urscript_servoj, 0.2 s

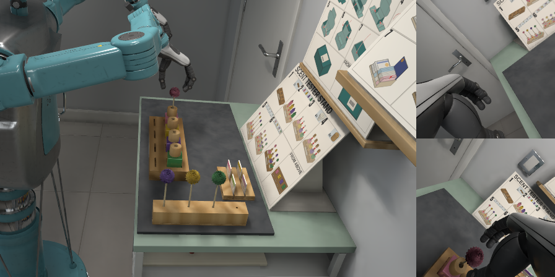R joints 112 -6 -92 87 67 -91 92, 485 110 177, 0 -3 -100, 100 1 0, 51, tips 15 13 125, 23 80 126, 6 80 126. L joints 106 87 -74 131 76 -85 53, 423 372 213, -1 0 -100, -99 -17 1, 50, tips 15 -14 124, 24 -79 125, 6 -79 125. Torso joints 270. Base. Camera 375 -1062 715, 17 84 -52, 98 -12 13
servoj([1.9607, -0.1086, -1.5970, 1.5155, 1.1609, -1.5873, 1.6074]) # right
rq_move(118) # right
set_thumb([0.015, 0.013, 0.125]) # right
set_index([0.023, 0.080, 0.126]) # right
set_middle([0.006, 0.080, 0.126]) # right
servoj([1.8505, 1.5254, -1.2979, 2.2920, 1.3217, -1.4826, 0.9247]) # left
rq_move(122) # left
set_thumb([0.015, -0.014, 0.124]) # left
set_index([0.024, -0.079, 0.125]) # left
set_middle([0.006, -0.079, 0.125]) # left
set_torso([0.270])
set_base([0.000, 0.000, 0.0000])

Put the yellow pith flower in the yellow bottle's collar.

servoj([1.9715, -0.0103, -1.5740, 1.6116, 1.1688, -1.5781, 1.5568]) # right
rq_move(119) # right
set_thumb([0.016, 0.014, 0.125]) # right
set_index([0.024, 0.080, 0.126]) # right
set_middle([0.006, 0.080, 0.125]) # right
servoj([1.8508, 1.5238, -1.2978, 2.2923, 1.3214, -1.4838, 0.9261]) # left
rq_move(123) # left
set_thumb([0.016, -0.014, 0.124]) # left
set_index([0.024, -0.080, 0.125]) # left
set_middle([0.006, -0.078, 0.125]) # left
